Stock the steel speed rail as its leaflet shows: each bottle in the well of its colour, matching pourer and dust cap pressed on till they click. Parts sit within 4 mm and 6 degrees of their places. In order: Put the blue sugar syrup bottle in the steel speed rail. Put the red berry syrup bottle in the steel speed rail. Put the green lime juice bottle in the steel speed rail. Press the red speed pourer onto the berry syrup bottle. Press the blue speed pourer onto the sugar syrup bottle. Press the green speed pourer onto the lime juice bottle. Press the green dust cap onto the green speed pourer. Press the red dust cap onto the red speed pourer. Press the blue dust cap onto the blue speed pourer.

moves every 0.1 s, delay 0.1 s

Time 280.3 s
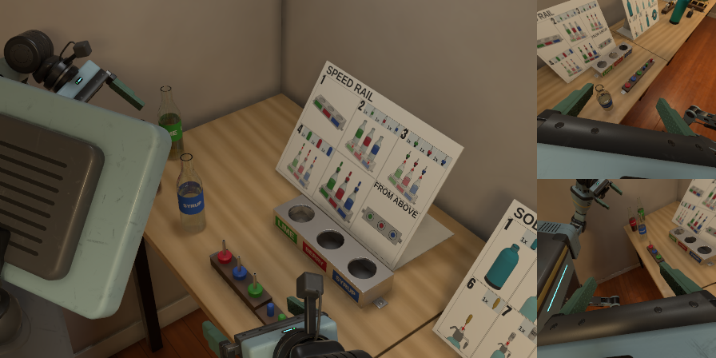C540 R495671386457546578590512542110e509707298 L434679504576561476461514409110e340699498

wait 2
R500501500 L500501500
Re498499498 Le498498498
Re497498497 Le497496498
Re496497496 Le497496497
Re495497496 Le497496497
Re494495495 Le496494496
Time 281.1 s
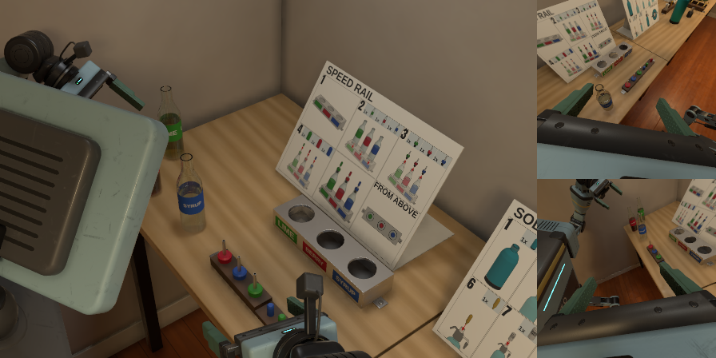C540 R495671386457546578590512542110e508707297 L434680504576561476461513409110e339698497

R501501500e494495494 L500502500e495493495
R501501500e493494494 Le495492495
Re492494493 Le495491495
R500501500e491493493 Le495490494
Re490492493 L500501500e494490494
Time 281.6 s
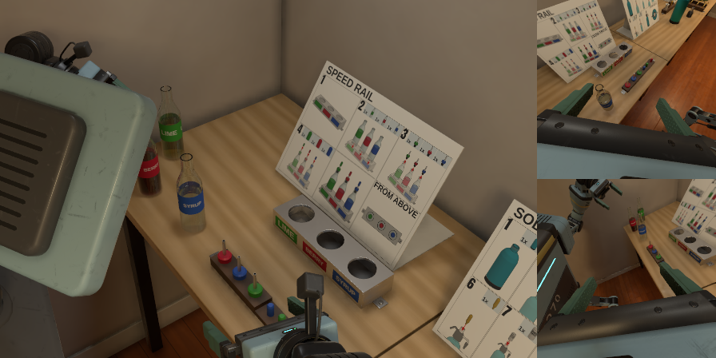C540 R495671386457546578590512542110e504703294 L434680504576561476461514409110e337694494

R500501500e490491492 Le494489494
Re490490493 L500501501e495489494
Re489490493 L500501501e495489494
Re488488493 Le494488494
Re488487493 Le494486493
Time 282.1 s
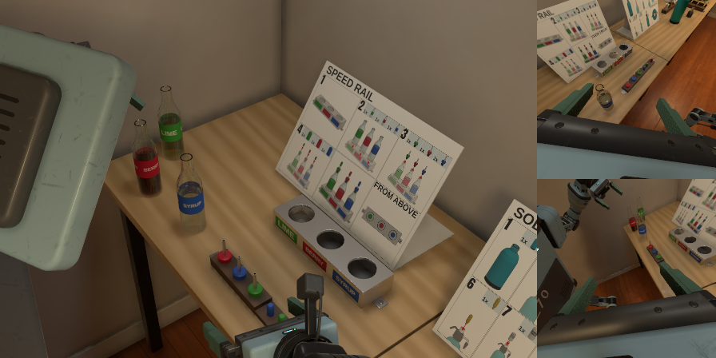C540 R495672386457546578590512542110e499698290 L434680504576561476461514409110e334688491

Re487486493 Le494486494
Re487486494 Le494485494
Re487485494 Le494485494
Re486484495 L500500500e495485495
Re486483495 Le495484495
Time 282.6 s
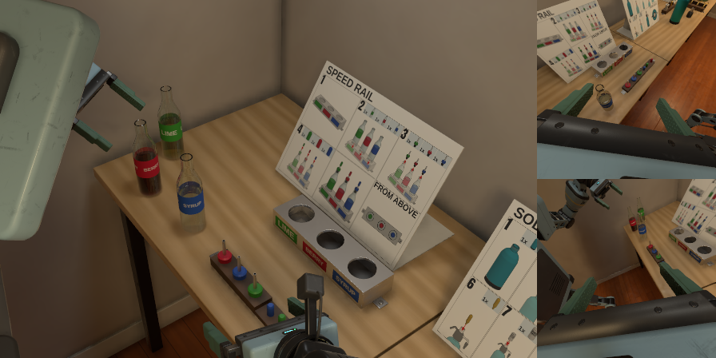C540 R495672386457546578590512542110e492691287 L434680504576561476461514409110e330680487

R500500501e486483496 Le495484495
R500500500e488486498 L499500501e496487496
R500499500e491489499 Le497490498
Re494492499 Le498493499
L500498500
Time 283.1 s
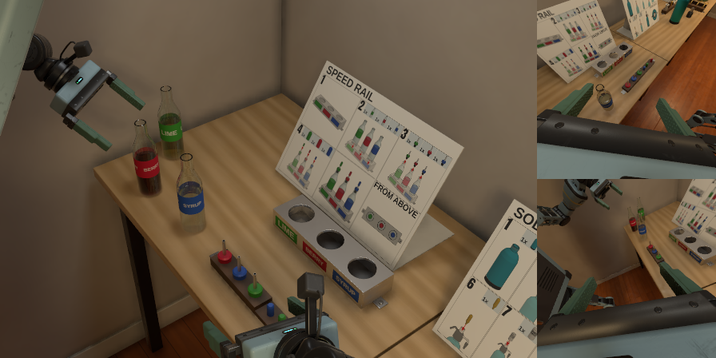C540 R495672386457546578590513543110e485683285 L434680504576561476461513409110e328673485

R500498500e497495500 Le499496500
hold
hold
hold
hold
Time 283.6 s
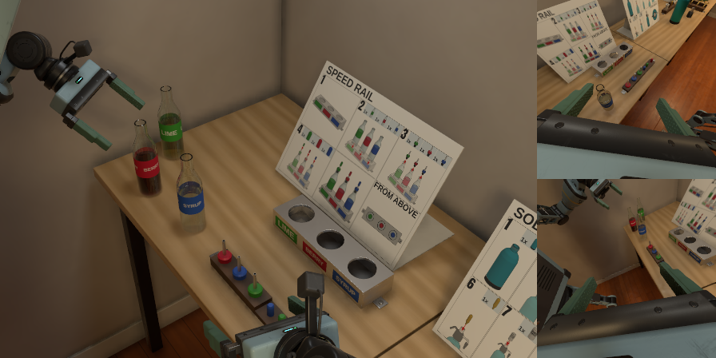C540 R495672386457546578590513542110e483681285 L434680504576561476461513409110e327671485

hold
hold
B507499492
B522497477
B536495462
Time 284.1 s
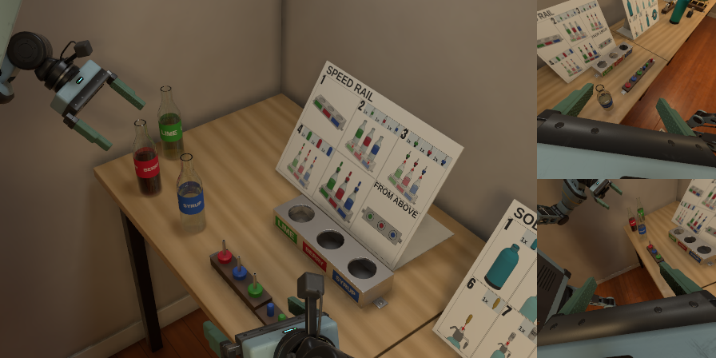C540 R495671385458546578590512542110e484681284 L435679504576561476460514409110e329671486

B542494456
B538495461
B524497476
hold
hold
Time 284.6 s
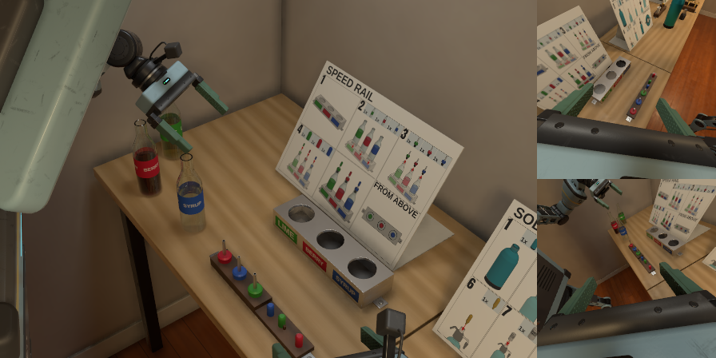C540 R518672375468546583595513529110e491681276 L474680501571561466448513415110e365671497

hold
hold
hold
hold
hold
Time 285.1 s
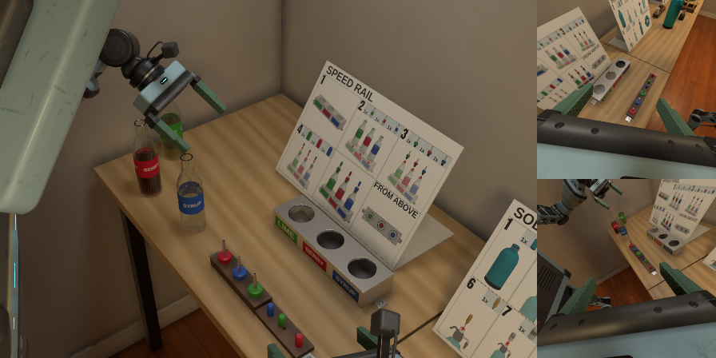C540 R516671375468546583595513529110e490681276 L472680501572561466449513415110e364671496

hold
hold
hold
R500501501499502500500 L495497497500498501497
R500502502498504500500 L488493494499495502489
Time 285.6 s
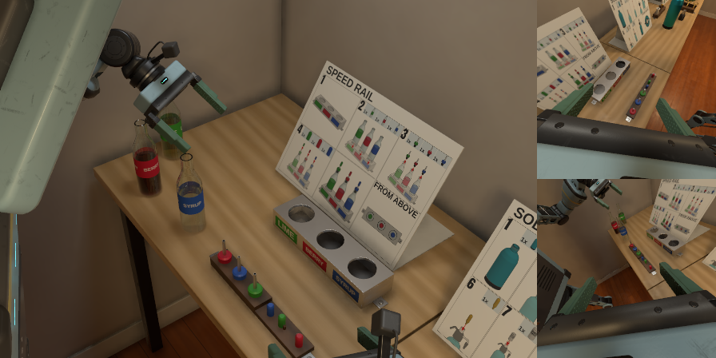C540 R516671375468546583595513529110e491681276 L472680501572561466448513415110e364671496

R499504503497508499500 L479489491498491503500
R499506504495511499500 L471487489498487504493
R500507506493514499500 L466491492498485505500
R500507506492515499500 L466499499498484505493
R500508506492516499500 L473512511498483505500
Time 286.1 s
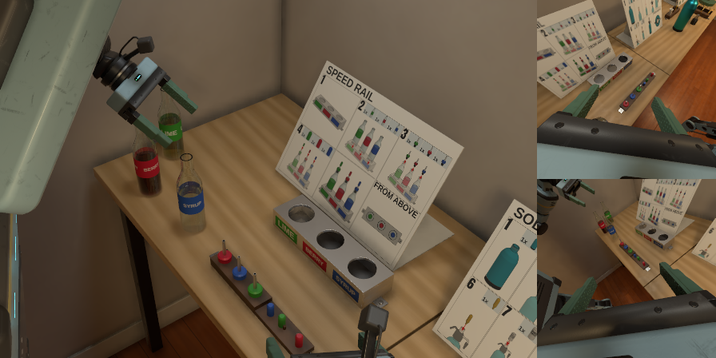C540 R516674377483553583598513512110e490681274 L460674497573565478465508407092e355676490

R500508506493516498500 L482523521498482505490
R500508506493516498500 L491532528498482505500
R500508506492515499500 L498536532497483505492
R500508506492515499500 L502537533497484506500
R500508506492516499500 L504534530498486506497
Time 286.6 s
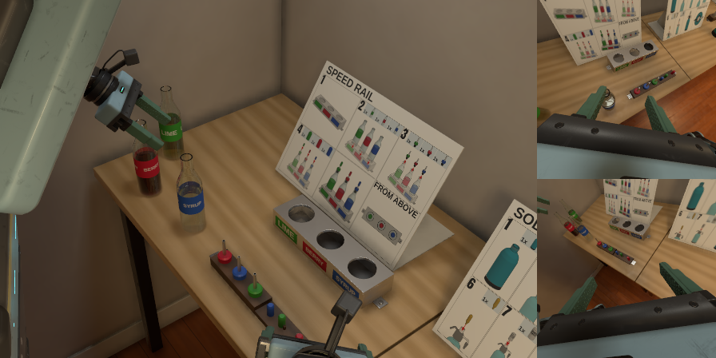C540 R516678380508565576598510481110e491679274 L451688508570571499497502400067e349682481

R499507505493516499500 L504525522499489504500
R499507504493516499500 L503515514500493502500e503497504
R499506503493515499500 L502506507500497501500
R499505503494513499500 L500502502
R500504502495509499500
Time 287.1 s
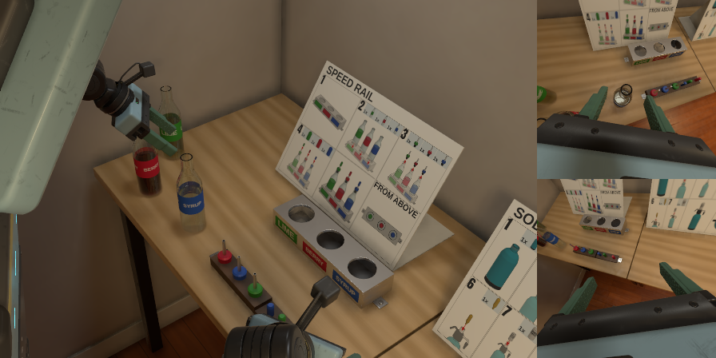C540 R515682383530574560588503452110e494679283 L452699519565576509514500401064e350681483

R500503501497505499500
hold
hold
hold
L503506500500500500496
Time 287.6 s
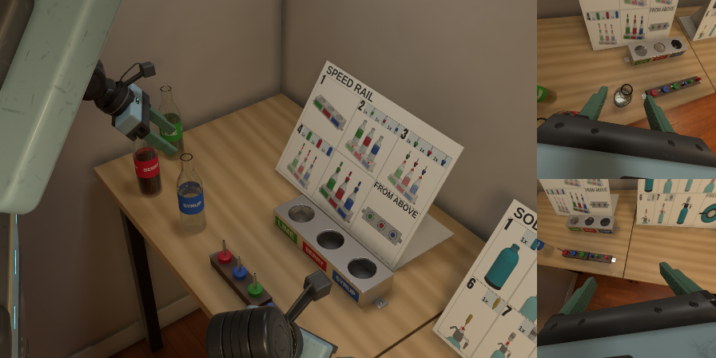C540 R515684383536576554583500444110e495679287 L452699519565576509514500401064e350681483

L507513500500500500487
L512522501
L516528502500500500497
L514527501
L510521501
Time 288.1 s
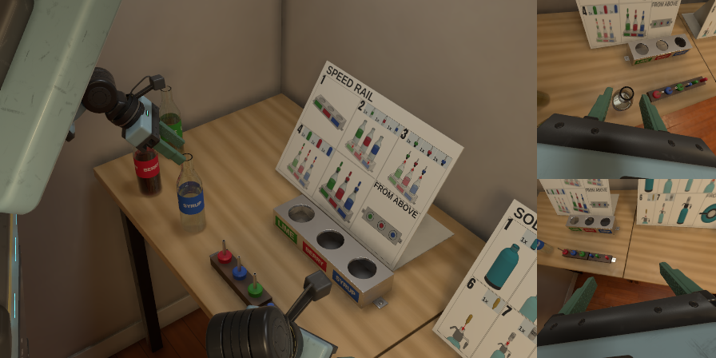C540 R515684383536576554583500444110e495679287 L457708519565576509514500401048e353683484

L507515501
L505511500
L503507500
L501502500
hold
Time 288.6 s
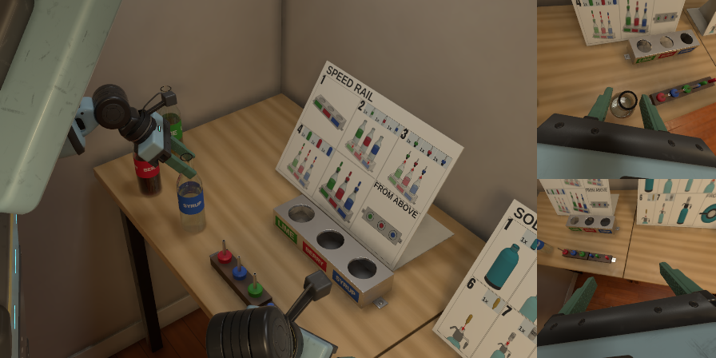C540 R515684383536576554583500444110e495679287 L461716519565576509514500401048e356685484

L500499500500500500460
L500500500500500500460
L500500500500500500460
L500500500500500500471
hold
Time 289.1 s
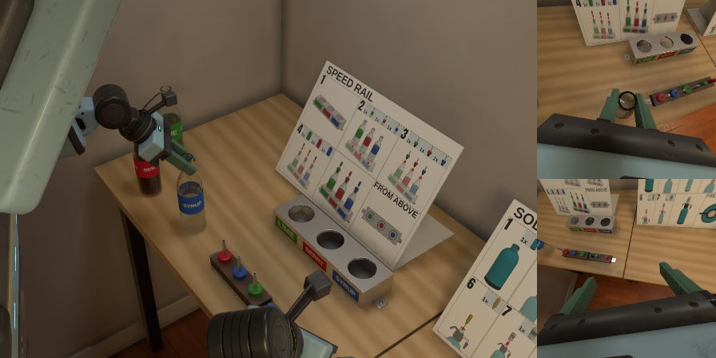C540 R515684383536576554583500444110e495679287 L461716519565576509514500401027e356685484

hold
L500494500
L500486500500499500500
L503472500e501489509
L507463499
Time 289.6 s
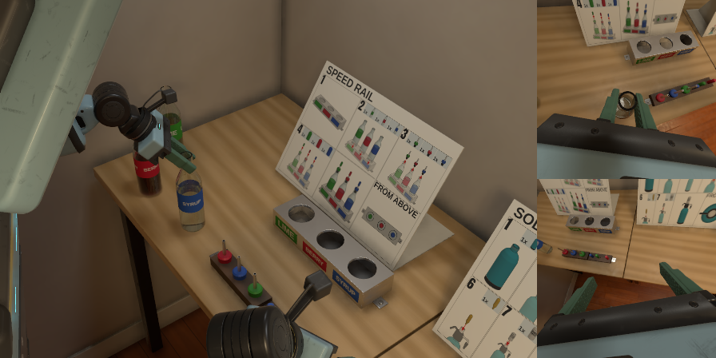C540 R515684383536576554583500444110e495679287 L461714519564576509514500401026e356685484

R500500500 L518464497501503500500e517490517
L530474495501506500500e528493519
L542485494500508499500e534489521
L549492492500510499500
L548498490500510500500
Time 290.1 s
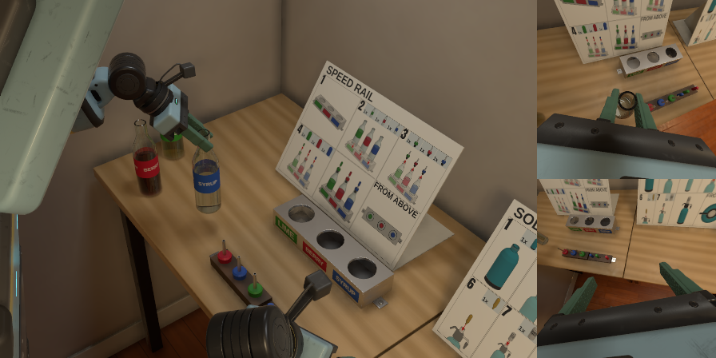C540 R515683384536576554583500444110e496679287 L474699517565576504507500400026e367678494

L545499489500509500500
L546499486500509500500
L548499484500509500500
L549499480500510499500
L549499478500510499500
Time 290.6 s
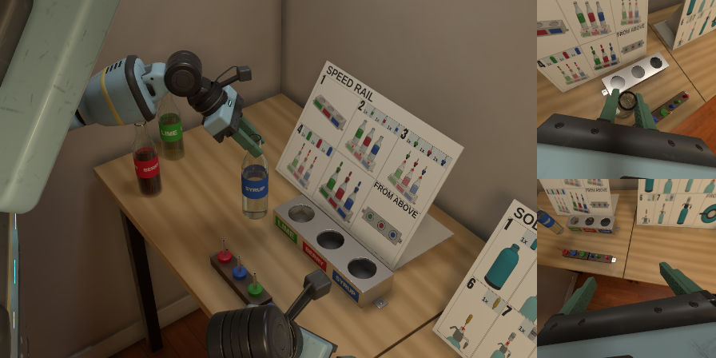C540 R515684384536576553583500444110e495679287 L500699510564576492489499401026e392675499

L548499476500509499500
L547499474500509499500
L543499474500509500500
L538499475500508500500
L527499480500505499500
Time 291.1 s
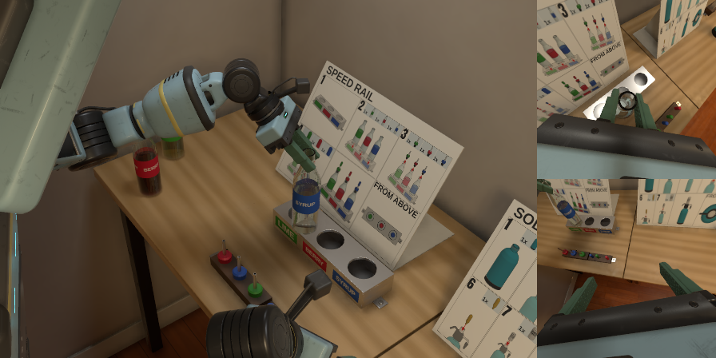C540 R515684384536576553583500444110e495679287 L526699497562576481471500404026e419678492

L516499487500503499500
L507499494500502500500
hold
hold
hold
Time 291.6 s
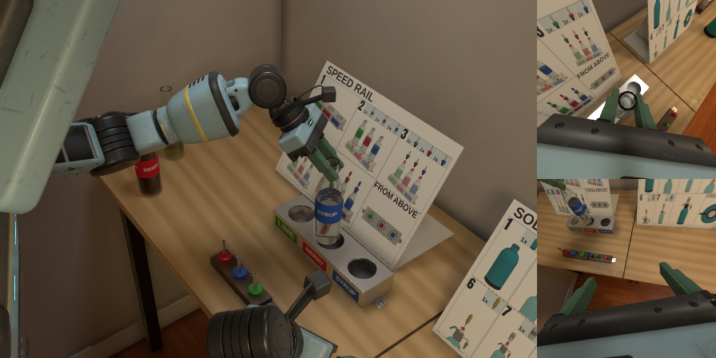C540 R515684384536576554583500444110e495679287 L535699491561576477465500406026e428678488

hold
hold
L504499496500501500500
L510499489500502500500
L520499479500504499500
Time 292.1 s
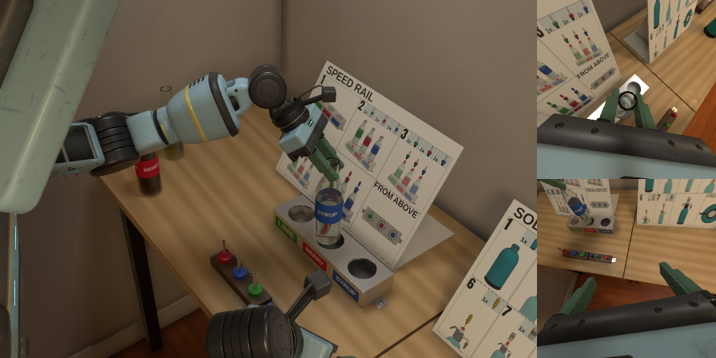C540 R515684384536576554583500444110e495679287 L535699490561576477464500407026e429677488

L527500471500506500500
L529500466500507500500
L527501466500507500500
L519504476499505500500
L510506487500503500500
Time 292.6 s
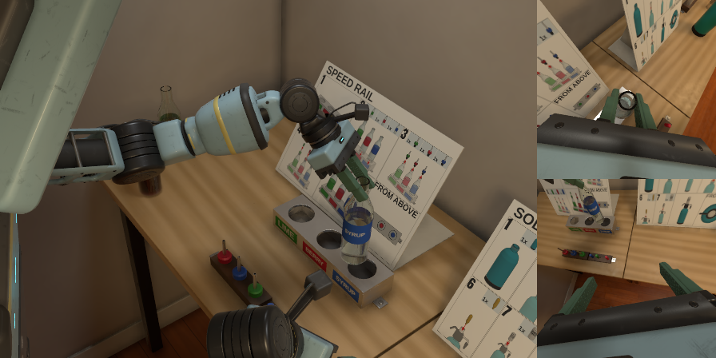C540 R516684383536576554583500444110e495679287 L549700475558576470454500411026e443675479

L502509496
L500510499
L499512501
L499511500
L499506500
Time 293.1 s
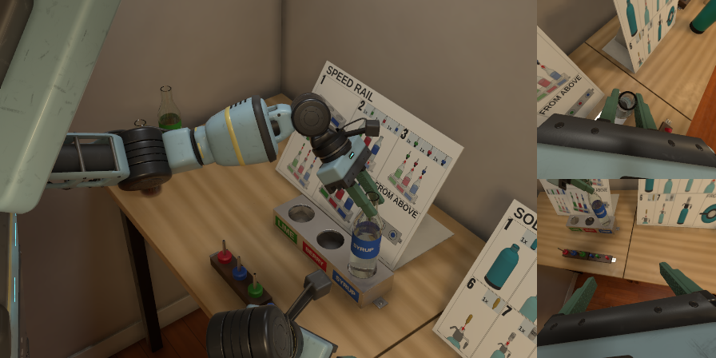C540 R515684384536576554583500444110e495679287 L552705472557576469452500412026e445676475

hold
hold
L500499500
hold
L500500500
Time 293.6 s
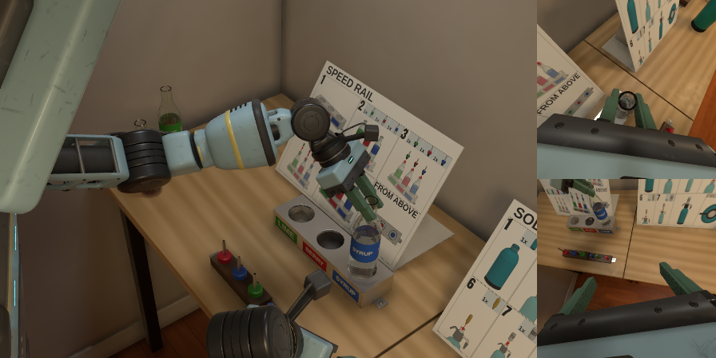C540 R515684384536576554583500444110e495679287 L551707472557576469452500412026e445677475

L500506500
L499513500
L499516500
L500514500
L500510500
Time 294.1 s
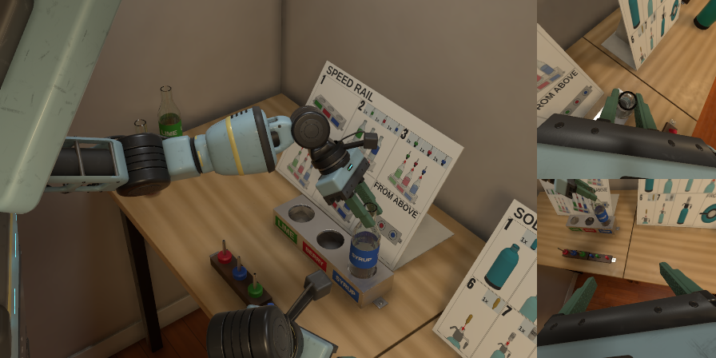C540 R515684384536576554583500444110e495679287 L551713472557576469452500412026e445679474

L499507500
hold
L499505500500500500518
hold
hold
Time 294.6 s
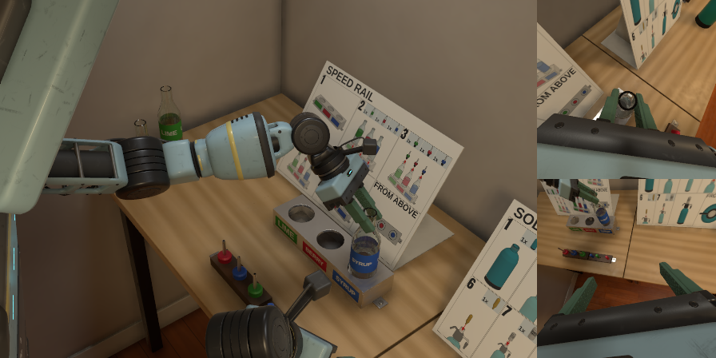C540 R515684383536576554583500444110e495679287 L551715472557576469452500412033e445679473

hold
hold
L500500500
hold
hold
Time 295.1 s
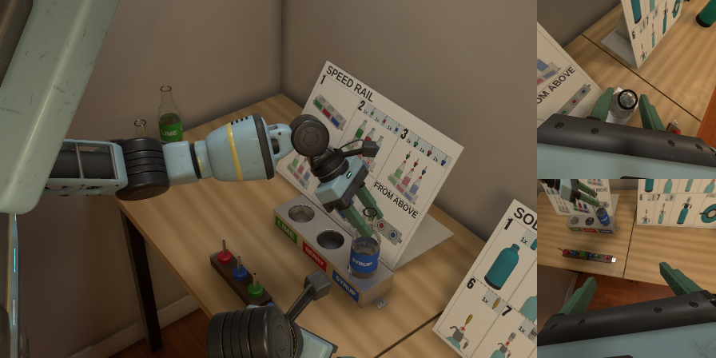C540 R515684383536576554583500444110e495679287 L551716472558576469452500412044e444680473

L499493500
L497485501500500500507
L493474504e494493513
L488467506500500500506
L479470512500498500500
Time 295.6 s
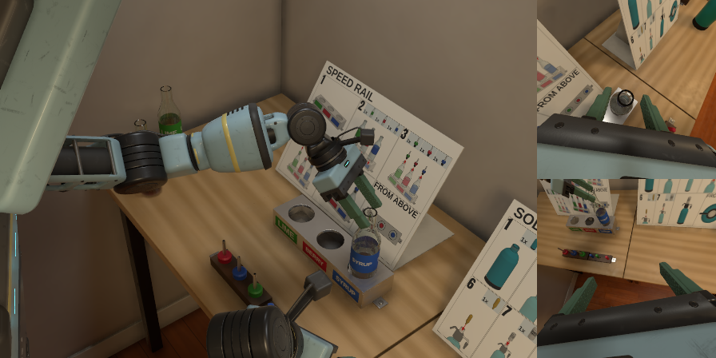C540 R515684383536576554583500444110e495679287 L549708473558576469452500412053e443678476

L470481517500496500500
L461492522499494500500
L456497525499492500500
L453500527500491501500
L452500527500491500503
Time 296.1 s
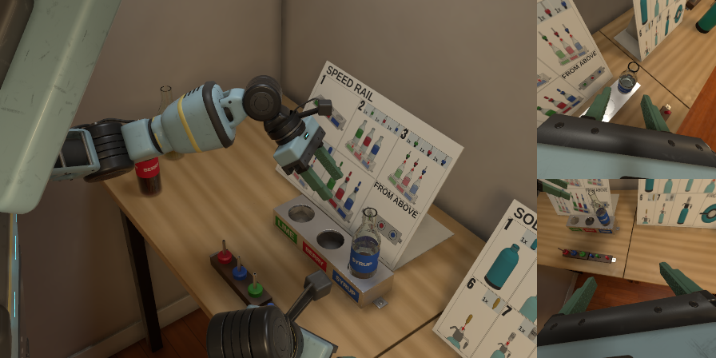C540 R515684384536576554583500444110e495679287 L530701484561575475462500407053e426681487

L453500527500491500500
L453501528500490500503
L453501528499489500500e447489515
L453501527499489500500
L453500528500489500500
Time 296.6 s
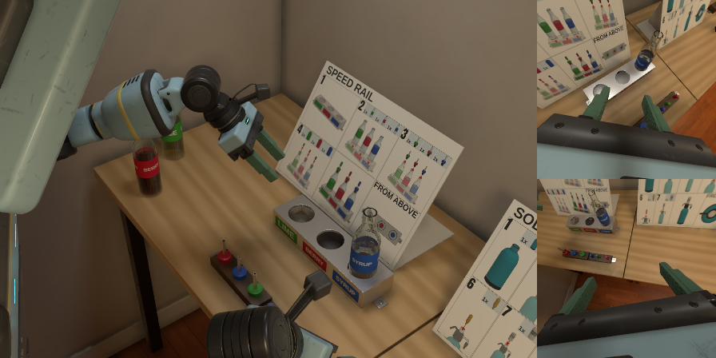C540 R515684384536576554583500444110e495679287 L504701500565575488481500402057e397680497

L453500527500489501500e452491501
L454500527500488501503e457499494
L454501527500487500500e461509487
L453501529500487500500e465516481
L452502529500487500500
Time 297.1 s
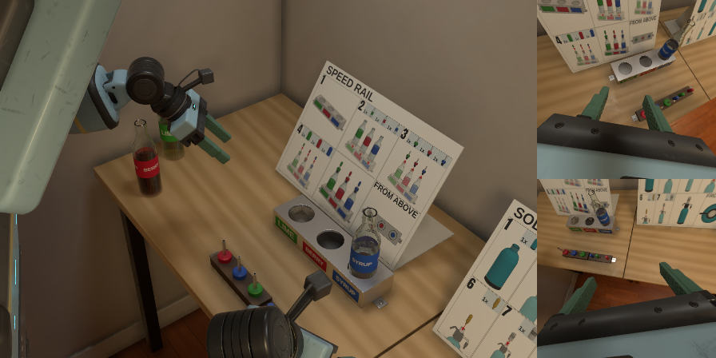C540 R515684383536576554583500444110e495679287 L478701515566575503504500400060e371677496

L451501530500486500500
L451503529500486501500
L451502529500486501503
L451502529500485500500
L451502529499485500500e480506481
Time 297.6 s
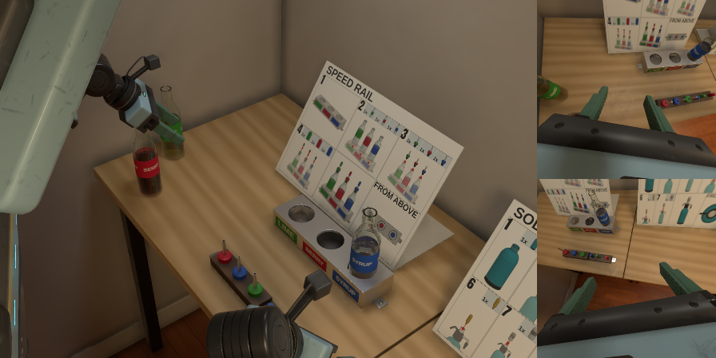C540 R515684383536576554583500444110e495679287 L451701530563575520530500404063e356684484

L452502529499486501500
L454502527500487501500
L459502524500488500500
L471501517500491500500
L482501511500495501500
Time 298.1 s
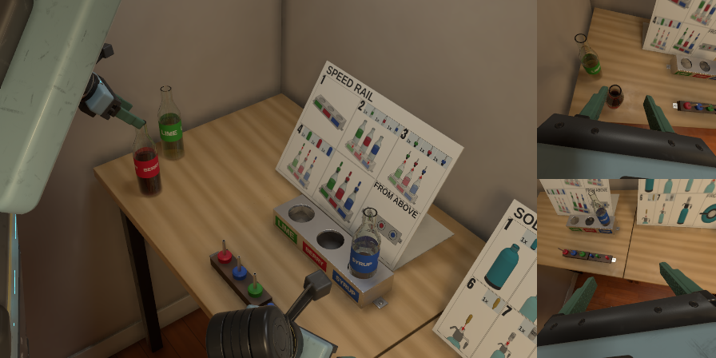C540 R515684383536576554583500444110e495679287 L427701545557575534552499414063e347687475

L492501505
L497501501500499500500
hold
hold
L501500500
hold
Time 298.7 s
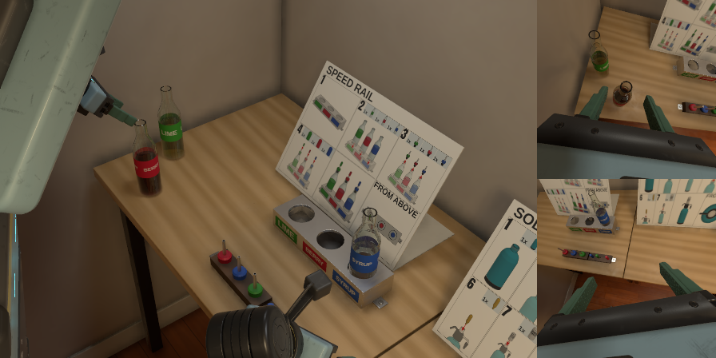C540 R515684383536576554583500444110e495679287 L424701546555576535554500416063e346688474

hold
hold
L502505502500500500497
L506511505500500500488e508507500
L511519508e520517499
L515525510500500500497e527522497
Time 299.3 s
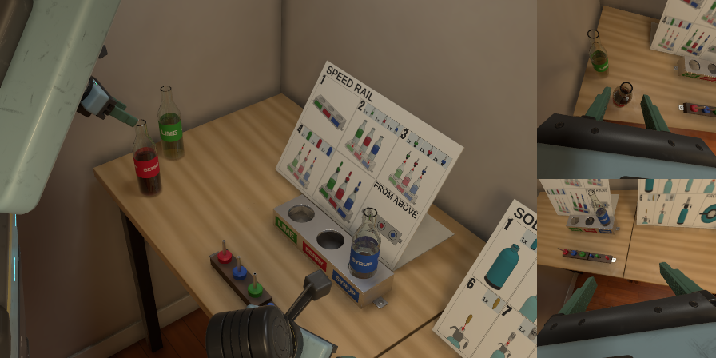C540 R515684383536576554583500444110e495679287 L425704547555576535554500416051e348689474

L513524509e522516498
L510518506
L506515504
L504511503
L502506501
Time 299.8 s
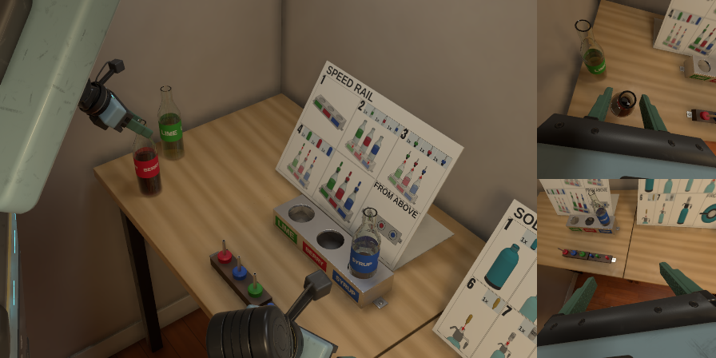C540 R515684384536576554583500444110e495679287 L431715551555576535554500416048e357696473

hold
hold
L500500500500500500460
L500500500500500500460
L500500500500500500460
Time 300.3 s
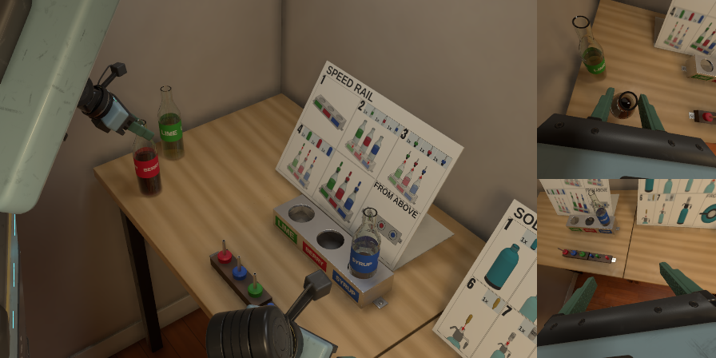C540 R515684383536576554583500444110e495679287 L432717552555576535554500416035e358696473

L500500500500500500472
hold
hold
hold
hold
